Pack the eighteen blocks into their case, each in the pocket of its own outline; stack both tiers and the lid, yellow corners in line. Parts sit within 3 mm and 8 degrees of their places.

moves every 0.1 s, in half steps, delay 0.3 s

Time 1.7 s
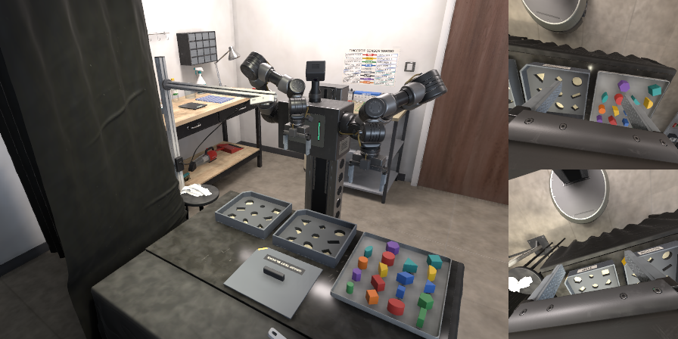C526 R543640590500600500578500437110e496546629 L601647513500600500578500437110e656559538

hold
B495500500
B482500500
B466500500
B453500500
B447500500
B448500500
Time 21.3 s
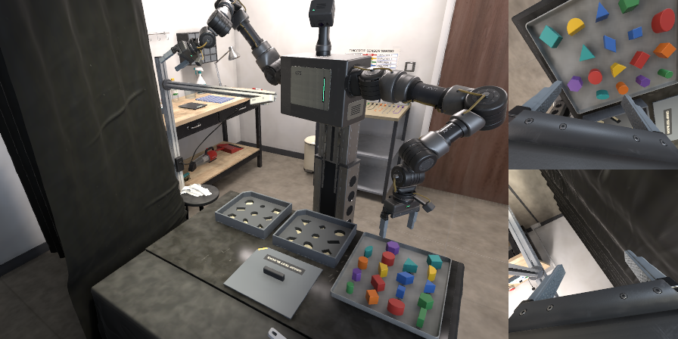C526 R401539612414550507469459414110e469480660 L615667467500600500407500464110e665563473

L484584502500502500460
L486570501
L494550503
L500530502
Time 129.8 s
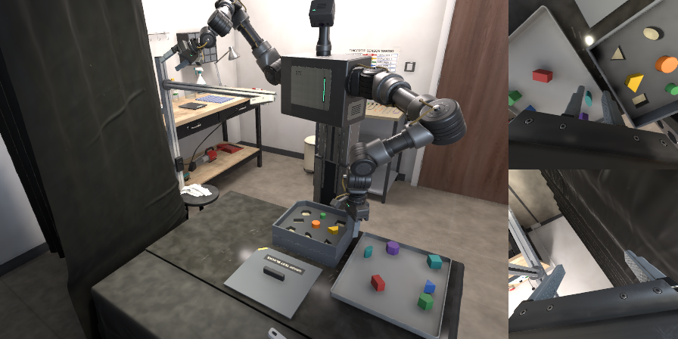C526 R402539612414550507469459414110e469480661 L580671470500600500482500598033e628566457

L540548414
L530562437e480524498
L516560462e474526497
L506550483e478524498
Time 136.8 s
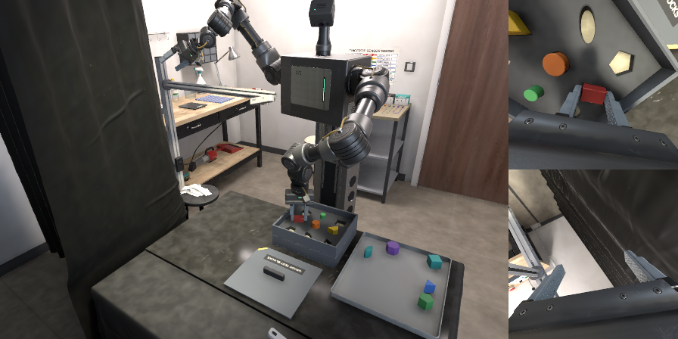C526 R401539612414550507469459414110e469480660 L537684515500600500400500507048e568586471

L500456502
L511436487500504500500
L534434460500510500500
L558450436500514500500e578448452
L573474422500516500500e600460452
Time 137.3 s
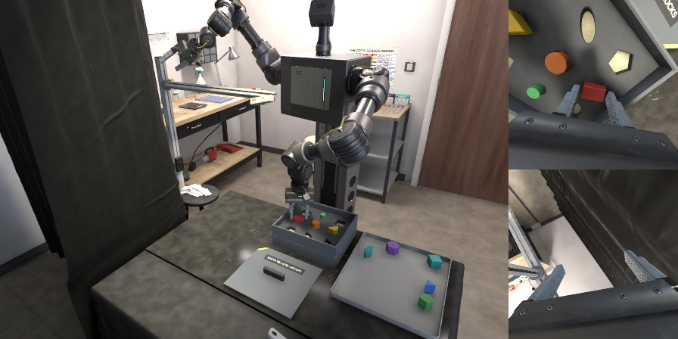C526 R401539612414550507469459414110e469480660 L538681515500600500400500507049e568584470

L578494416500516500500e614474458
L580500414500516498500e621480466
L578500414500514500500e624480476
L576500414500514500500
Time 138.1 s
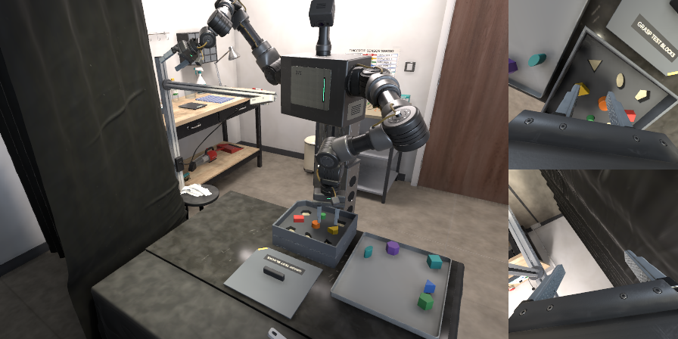C526 R401539612414550507469459414110e469480660 L562671487500600500403500526049e605570456

L578500414500516500500e584480514
L578500414498516500500
L578498414498516500500
L580498414498516500500
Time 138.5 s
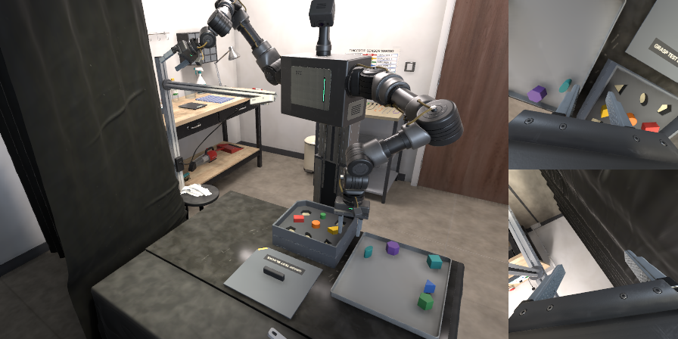C526 R402539612414550507469459414110e469480660 L578671470500600501407500536049e627567457

L578500414500514500500
L578502414500514500500
L578504414500516500500
L576508414498516500500
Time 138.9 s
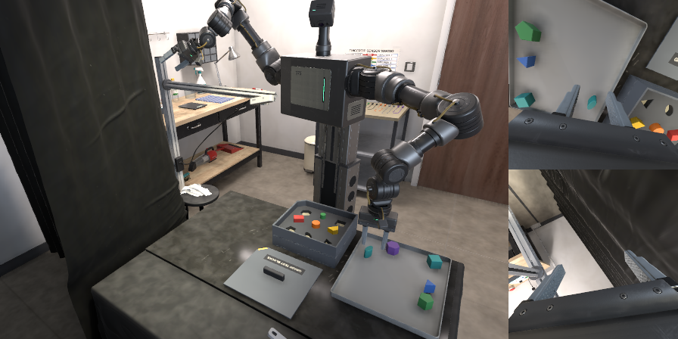C526 R401539612414550507469459414110e469480661 L593671453500600500411500546049e642564461

L576520416498516498500e498500500
L572534420498516498500
L562548432498514500500
L545560451500510500500
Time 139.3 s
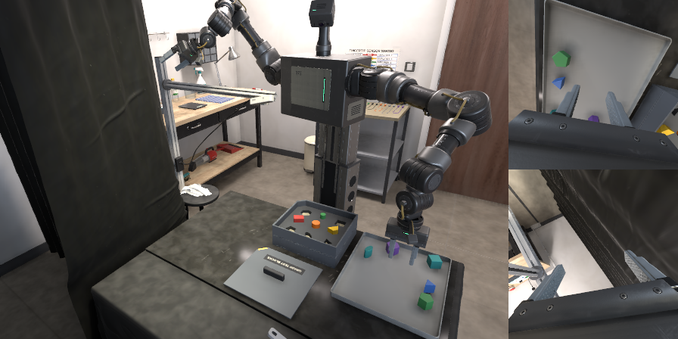C526 R401539612414550507469459414110e469480661 L609672435499600501417499555049e648563463

L527560469e467548493
L511550487
L504536498
L500524500
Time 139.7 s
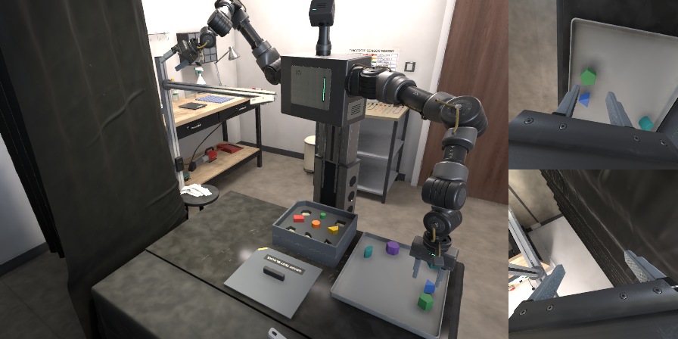C526 R401539612414550507469459414110e469480660 L621680422500600501422499563049e643568462

L498514502
hold
hold
L500500500
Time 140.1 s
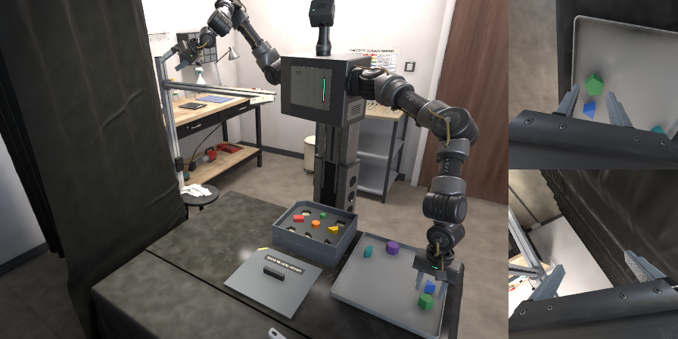C526 R401539612414550507469459414110e469480660 L623688420500600501423499563049e639574461

hold
L500502500
L500518500
L498534498
L500536500
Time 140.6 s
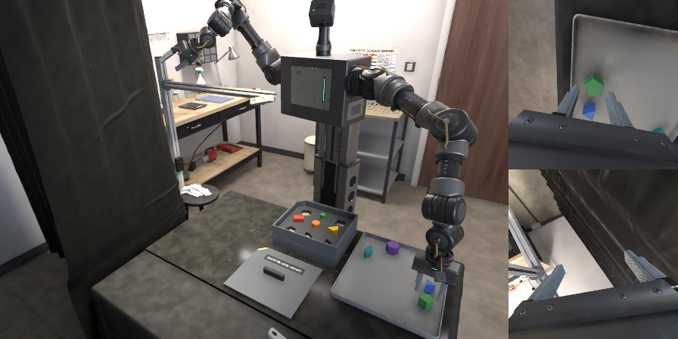C526 R401539612414550507469459414110e469480660 L623689420500600500423500563049e638575461

L498526498
L500512500
hold
hold
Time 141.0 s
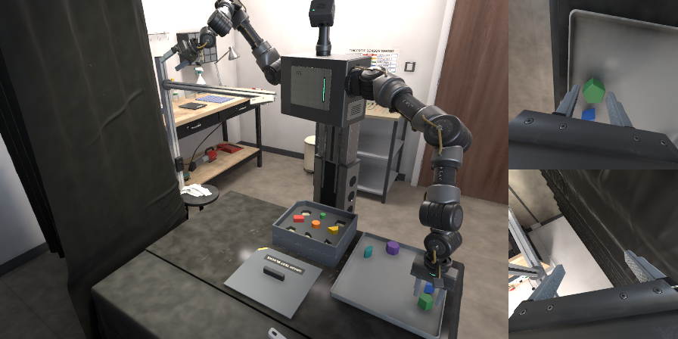C526 R401539612414550507469459414110e469480660 L623695420500600501422500563049e635579461

L500500500500500500460
L500500500500500500460
L500500500500502500460
L502500500500500500460
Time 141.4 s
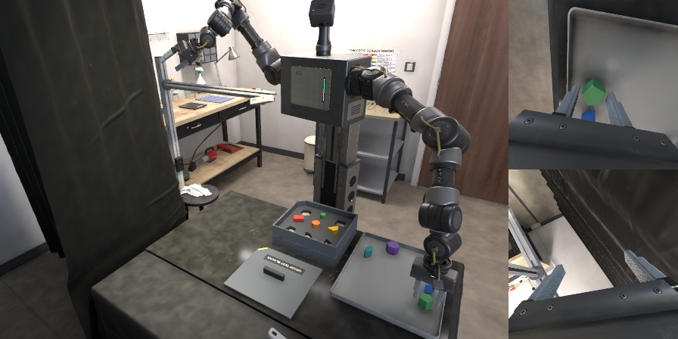C526 R401539612414550507469459414110e469480660 L623696420500600500423500563049e635580461

L500500500500500500490
L500500502500500500490
L500494502500500500490
L500468500
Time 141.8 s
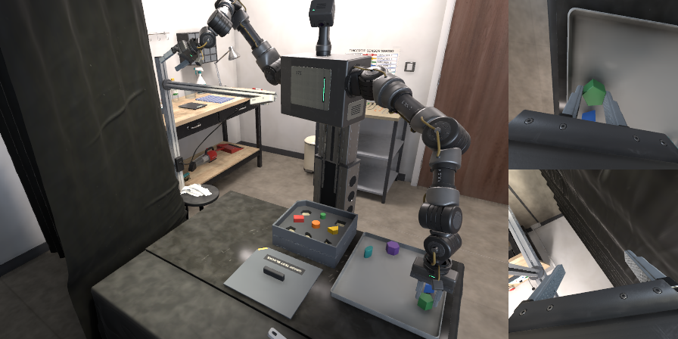C526 R401539612414550507469459414110e469480660 L623696420500600500423499563037e635580461

L498438500
L493408507500504500500
L483396516500506500500
L461400534500508500500
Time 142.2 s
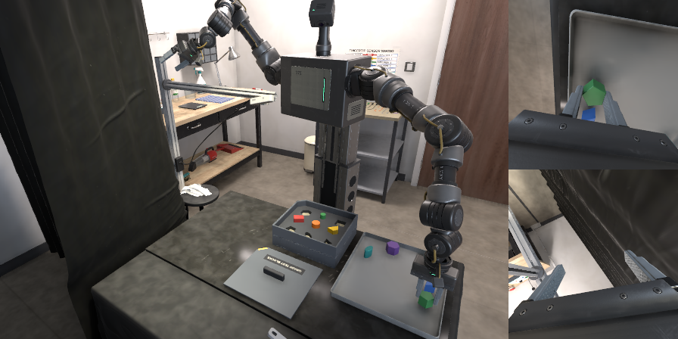C526 R401539612414550507469459414110e469480660 L623692420500600500423500563037e636578461

L441418550500510500500
L424442564502510500500
L415460571502510500500
L409478575502510500500e473490487
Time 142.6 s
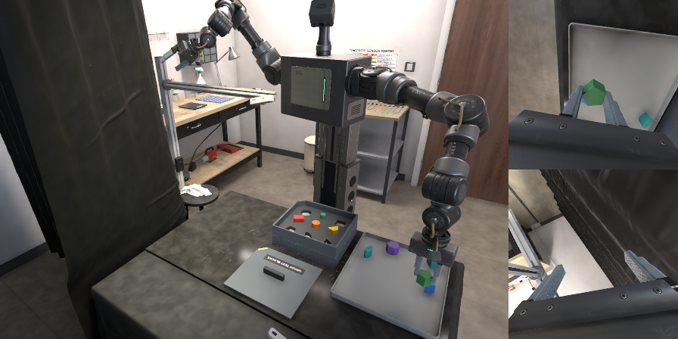C526 R402539612414550507469459414110e469480660 L618673424500600499425500566037e646566463

L405490578502510500500
L405496580502510500500
L409500579500510500500
L409500579500510500500
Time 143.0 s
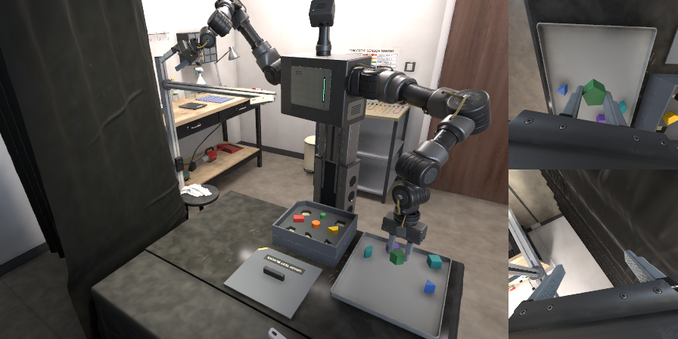C526 R402539612414550507469459414110e469480660 L601666438500600500430500572037e647562462

L409500577502510500500
L407500578502510500500e412502481
L407500578500508500500
L407498578500508500500
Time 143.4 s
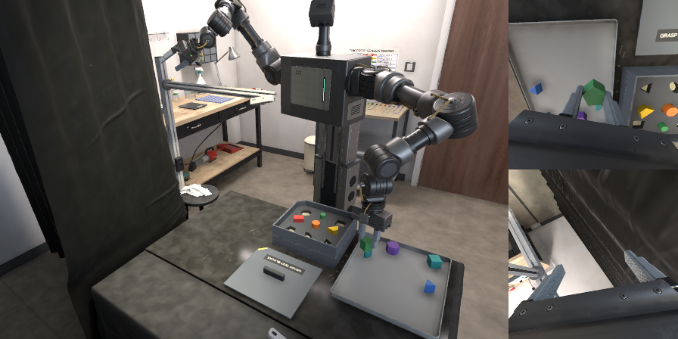C526 R401539612414550507469459414110e469480660 L583666454500600499435500576037e636563459

L409498577500510500500
L409500577502510500500
L411500577502510500500
L407500580500510502500
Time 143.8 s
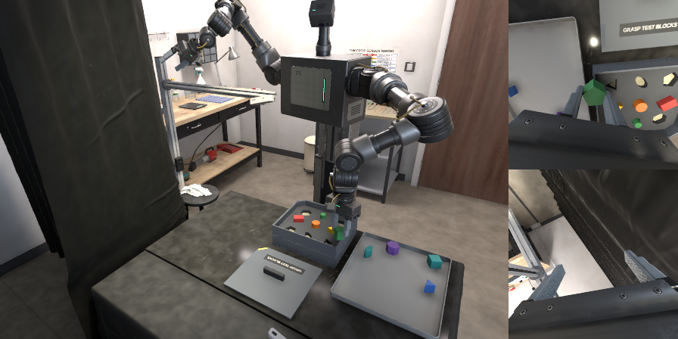C526 R401539612414550507469459414110e469480660 L564666469500600500440500580037e617564456

L409500577500510502500e382508524
L407502580500510500500
L413506575500510500500
L428526561500508500500
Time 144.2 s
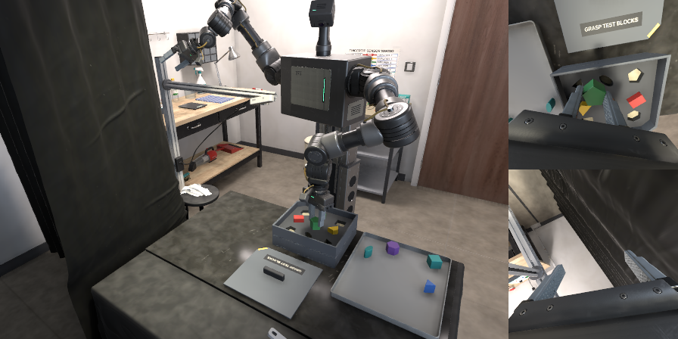C526 R401539612414550507469459414110e469480660 L547666485500600500446500584037e595568457

L448544543
L474548523500502502500
L491542509500502502500
L500530500
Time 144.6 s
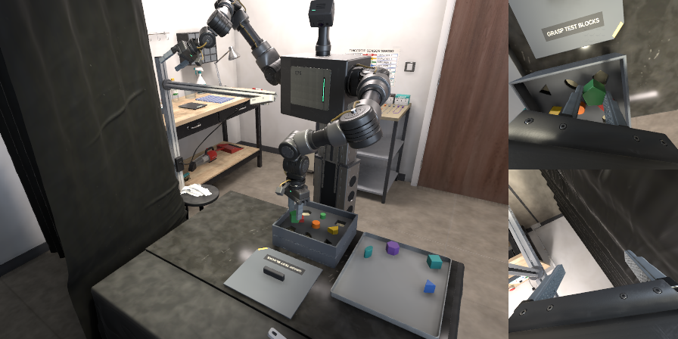C526 R401540612414550507469459414110e469480660 L530669499501600500451500587037e573570464

L502520500
L500508500
hold
hold
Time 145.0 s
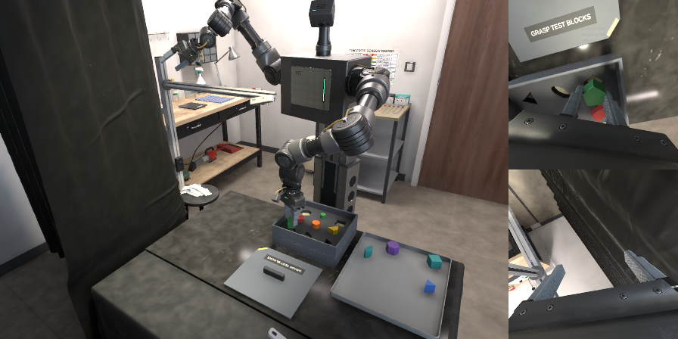C526 R402539612414550507469459414110e469480660 L528677500500600500452500588037e569577467

hold
hold
L500506498
L498514498500498500500
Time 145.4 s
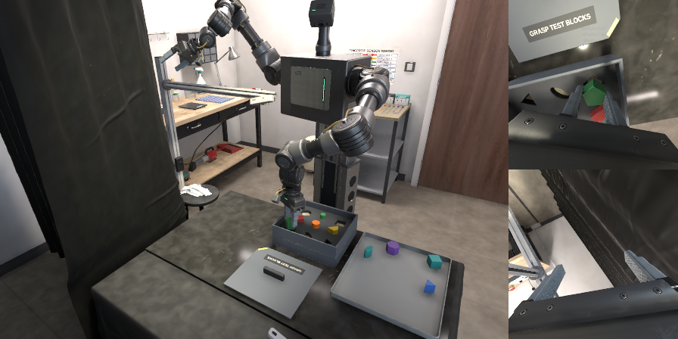C526 R401539612414550507469459414110e469480660 L528678501500600500452500588037e569578467

L498520498
L500520500
L500522500
L500522500
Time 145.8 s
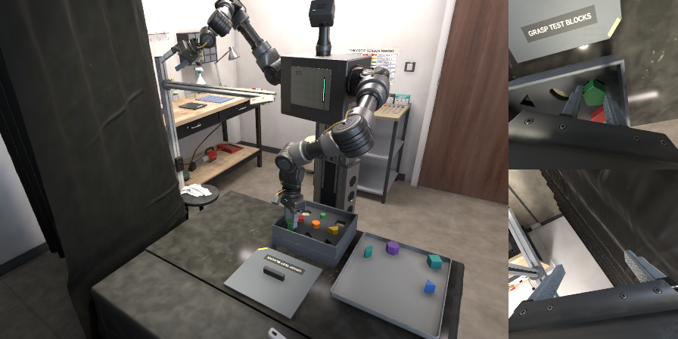C526 R401539612414550507469459414110e469480660 L528680500500600500451500587037e569579468

L500514500
hold
hold
L500500500500500500510
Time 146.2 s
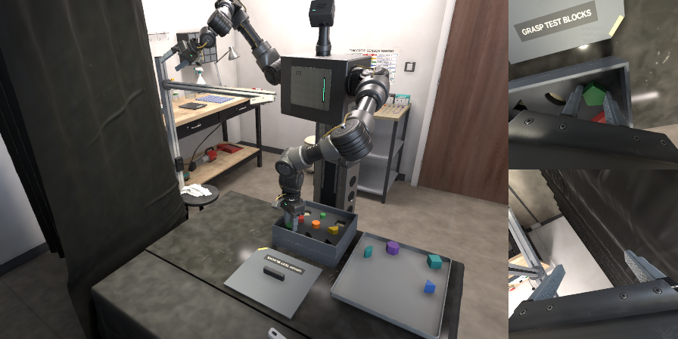C526 R401539612414550507469459414110e469480660 L528684500500600500451500587037e569582469

hold
hold
hold
L502496500
L502470500
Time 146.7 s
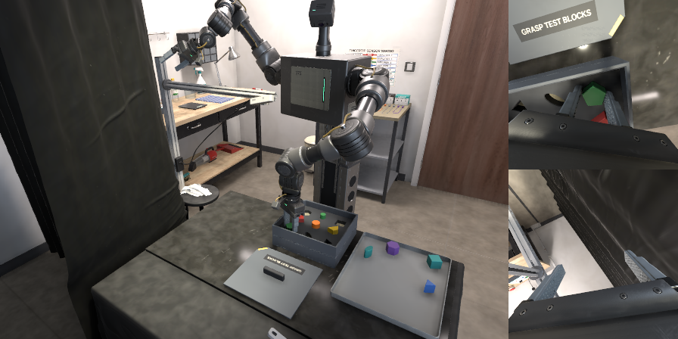C526 R401539612414550507469459414110e469480660 L528684500500600500451500587047e569582469

L506442499
L533432493e526448475
L571442487500502500500
L601464482
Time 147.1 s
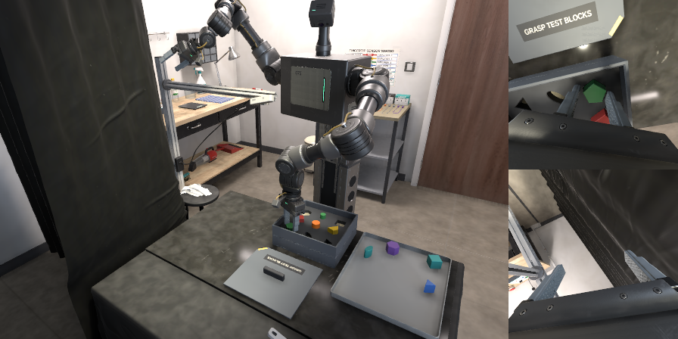C526 R401539612414550507469459414110e469480660 L528681500500600500451500587047e569581468

L614486479500502498500
L618498478500502498500
L616500478500504500505
L616500478
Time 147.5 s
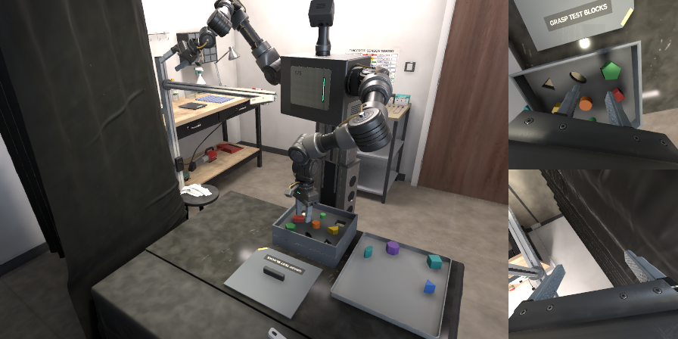C526 R401540612414550507469459414110e469480660 L542671498499600500452500588047e579572462

L618500478
L617500480502502498500
L616502478e629486507
L616502478500502500500e637484519
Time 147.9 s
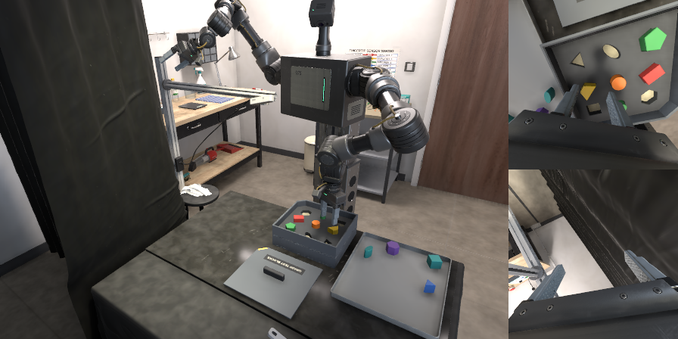C526 R401539612414550507469459414110e469480660 L566671493499600500454500589052e602572457

L616502478e641478528
L618506478500502500500e641482542
L614512479
L613524481500502500500
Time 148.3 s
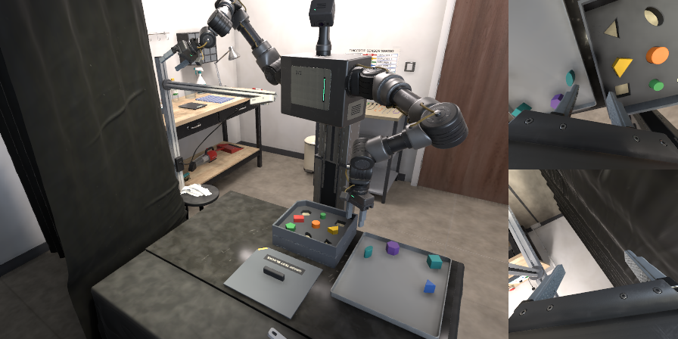C526 R401539612414550507469459414110e469480660 L589671488500600500455500589052e629570458

L605538482500502500500
L583554484
L557562486498502500500
L529558493
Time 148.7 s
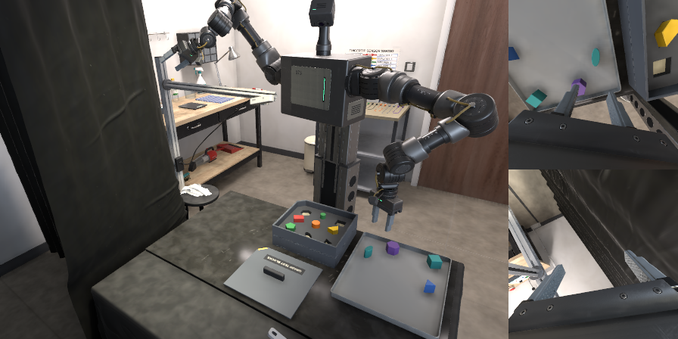C526 R402539612414550507469459414110e469480660 L612674484500600500456500590052e656566467

L512544497
L500528500
L500518502
L500510502
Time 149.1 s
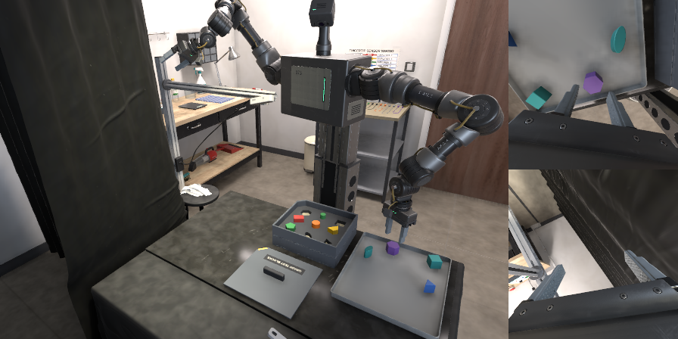C526 R402539612414550507469459414110e469480660 L622686482500600500457500590052e662567471

hold
hold
hold
L498518498
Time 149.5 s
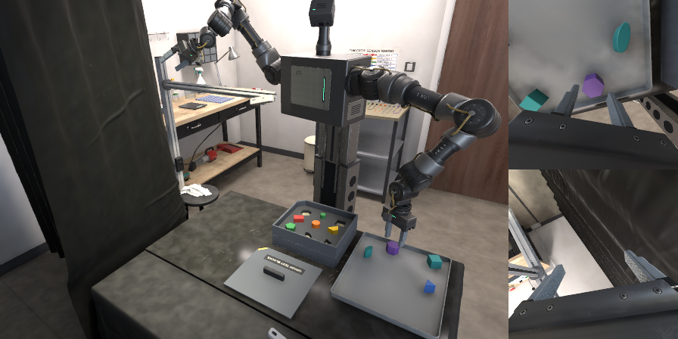C526 R401539612414550507469459414110e469480660 L622689482500600500457500590052e659570470

L498534498
L498536500
L500524500e494520501
L500512500e496512500
Le502504502
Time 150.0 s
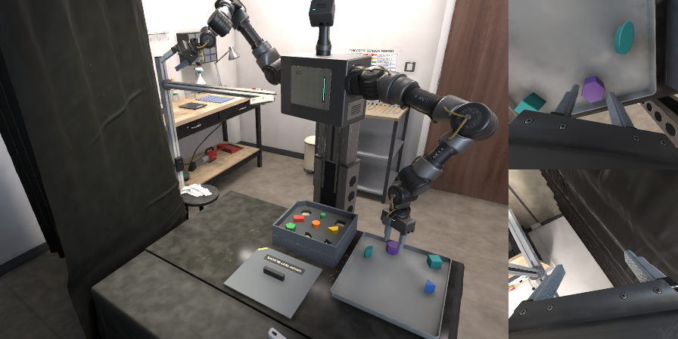C526 R401539612414550507469459414110e469480660 L622694482500600500457500590052e657572469

hold
L500500502500500500460
L500500500500500500460
L500500500500500500460
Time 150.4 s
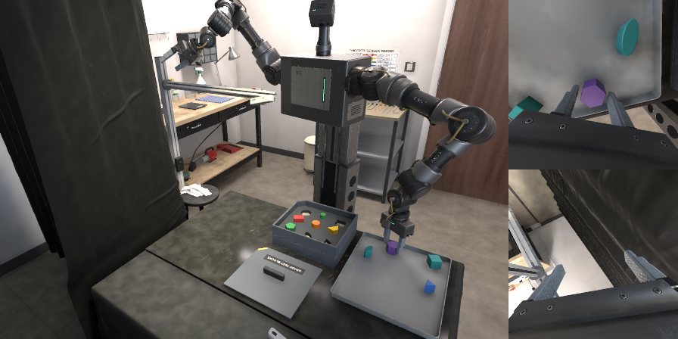C526 R401539612414550507469459414110e469480660 L622696482500600500457500590052e656574469

L500500500500500500461
L500496500
L500470500
L498438500
L492408505500494500500
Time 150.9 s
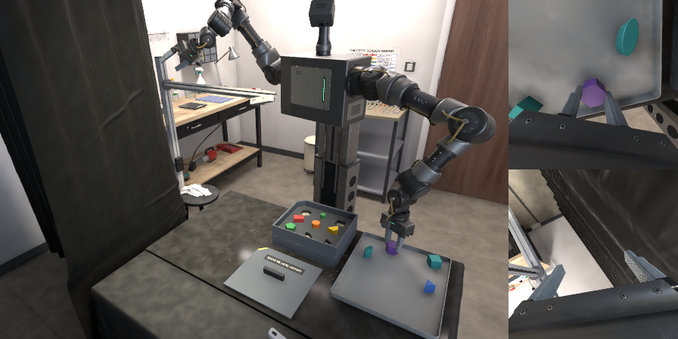C526 R401539612414550507469459414110e469480660 L622696482500600500457500590039e656574469

L481396514502488500500
L459402528502484500500
L434418541500482498500
L415442551500482498500
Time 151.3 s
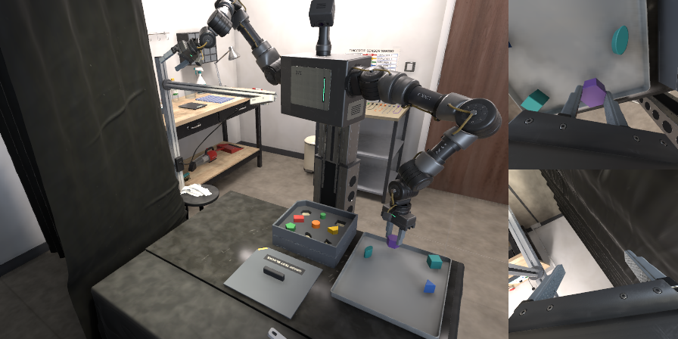C526 R401539612414550507469459414110e469480660 L621686482500600500456500590039e662568471

L403462558500482498500e383528437
L400480562502482498500
L398488564500482500500
L398496564500482500500
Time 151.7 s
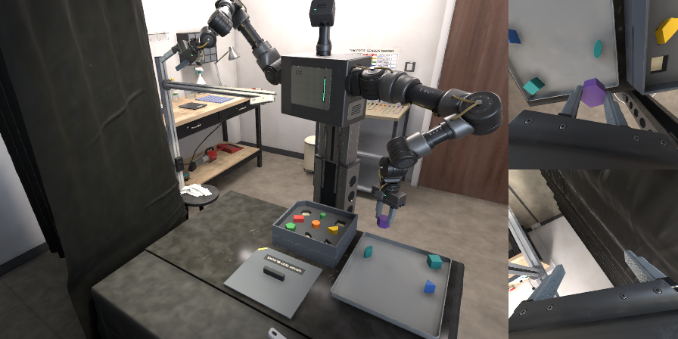C526 R402539612413550507469459414110e469480660 L610669490499600500446500584039e659566469

L398498566500480500500e301532478
L398500566500480500500e286510495
L400500564500482498500e294498512
L398500562500482498500e314498531
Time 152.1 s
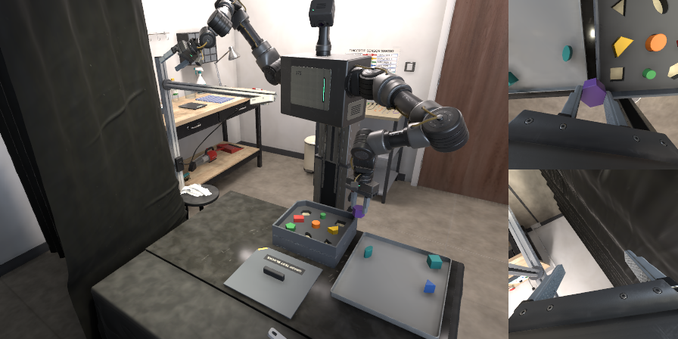C526 R401539612414550507469459414110e469480660 L590666502500600500436500577039e626574458

L398498564502482500500e338498548
L400502566500480502500e345484558
L406508564500482500500e365484560
L421526552500486500500e407508554
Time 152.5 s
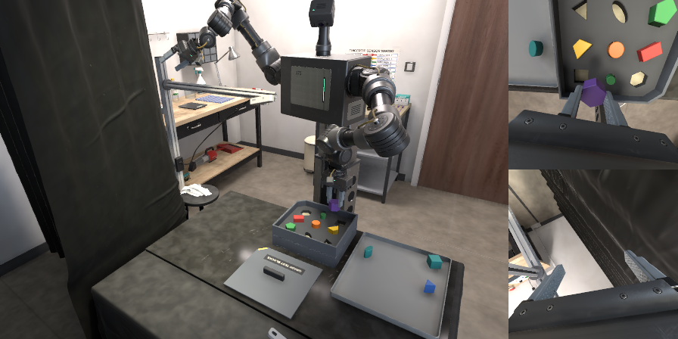C526 R401539612414550507469459414110e469480660 L570666515501600500427501568039e586575461

L441544538502490500500
L470548519500494502500
L490540505
L502530498
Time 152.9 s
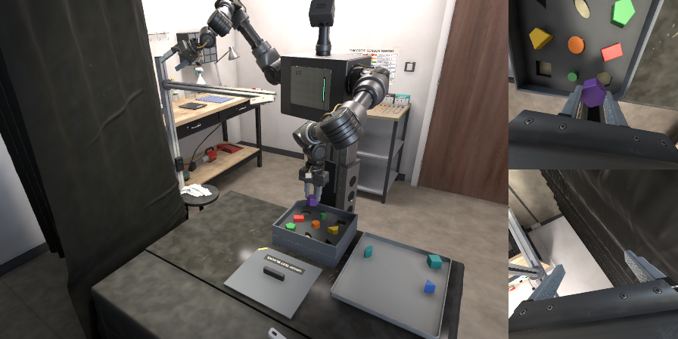C526 R401539612414550507469459414110e469480660 L551668527501600500419501559039e560574472

L502520500e516526496
L500510500
hold
hold
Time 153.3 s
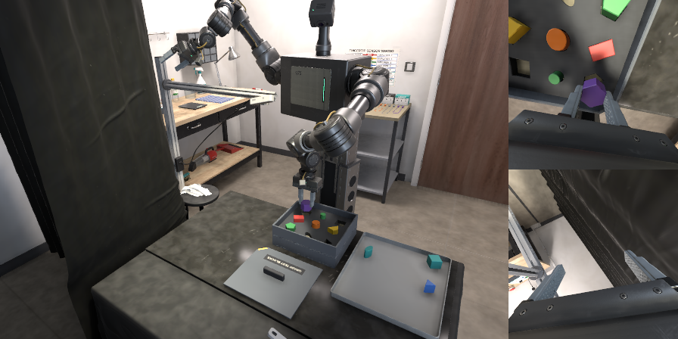C526 R401539612414550507469459414110e469480660 L547677529500600500417500556039e558582475

hold
hold
L500506498500498500500
L498512498
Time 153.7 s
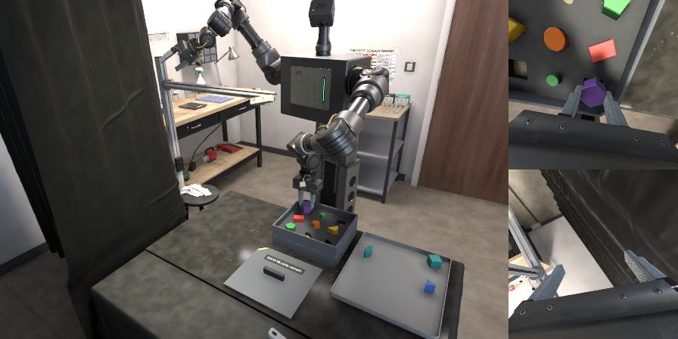C526 R401539612414550507469459414110e469480660 L547678529500600500417500556039e560584475

L498518498
L500518500
L502522500
L500522500
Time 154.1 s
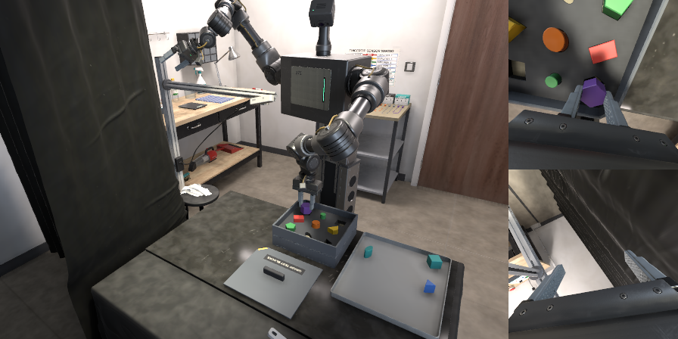C526 R401539612414550507469459414110e469480660 L547680529500600500417500556039e560585475

L500514500
hold
hold
L500500500500500500510
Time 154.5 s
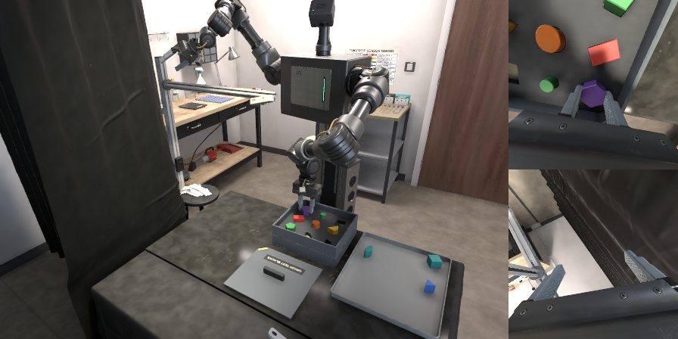C526 R401539612414550507469459414110e469480660 L547684529500600500417500556039e561588476

hold
hold
hold
L502496500
L502470500500498500500
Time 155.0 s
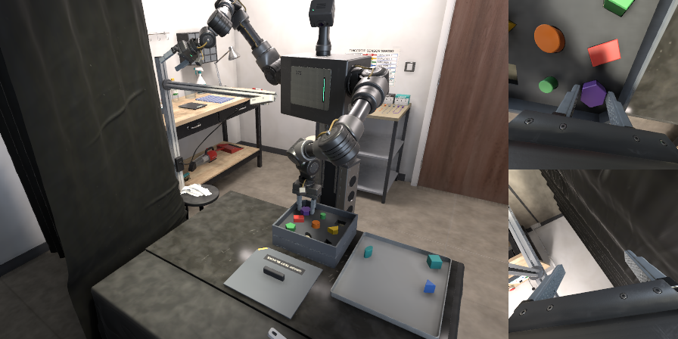C526 R401539612414550507469459414110e469480660 L547684529500600500417500556049e561588476

L506442497
L532432481500494500500
L564442459500490500500
L591468443500488498500
L600488436500488500500
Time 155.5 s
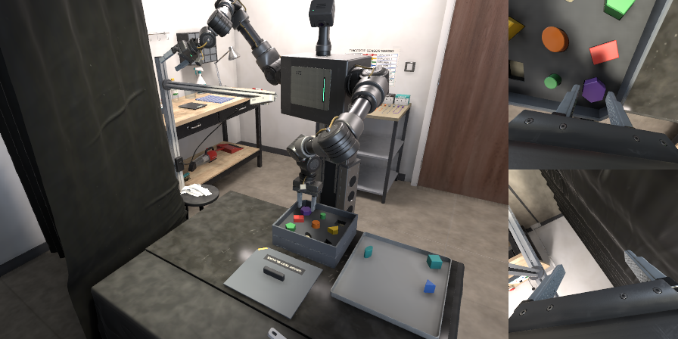C526 R401539612414550507469459414110e469480660 L547678529500600500416500555049e560585475

L604500433502488500500e645490447
L604500435500488500500e658484452
L602500436500488500500
L604500437500486498500
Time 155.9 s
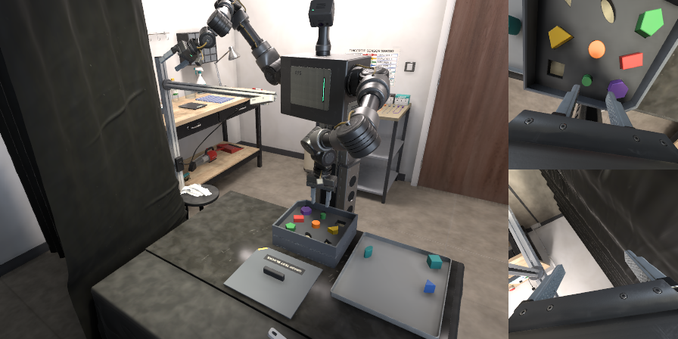C526 R401539612414550507469459414110e469480660 L563671519500600500413500549049e577579464

L604500433500486500500
L604500433500488500500
L604500433500488500500
L602500436500488500500
